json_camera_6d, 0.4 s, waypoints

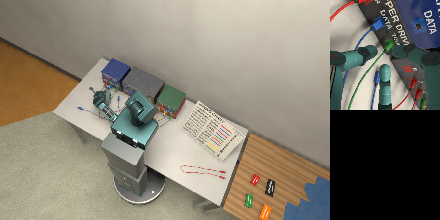R -478 -152 1797, 30 -44 84, 93 -7 -37, 26, tips 0 -22 152, 18 10 153, -19 11 153. Base. Camera 2449, 8 -46 -88
{"arm": {"position": [-0.478, -0.152, 1.797], "rotation": [-0.223, -0.894, -0.389, 0.926, -0.070, -0.370], "gripper": 0.026, "thumb": [0.000, -0.022, 0.152], "index": [0.018, 0.010, 0.153], "middle": [-0.019, 0.011, 0.153]}, "base": [0.000, 0.000, 0.000]}

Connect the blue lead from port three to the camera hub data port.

{"arm": {"position": [-0.420, -0.065, 1.792], "rotation": [-0.314, -0.867, -0.388, 0.936, -0.213, -0.280], "gripper": 0.027, "thumb": [0.000, -0.022, 0.152], "index": [0.018, 0.011, 0.153], "middle": [-0.019, 0.011, 0.153]}, "base": [0.000, 0.000, 0.000]}
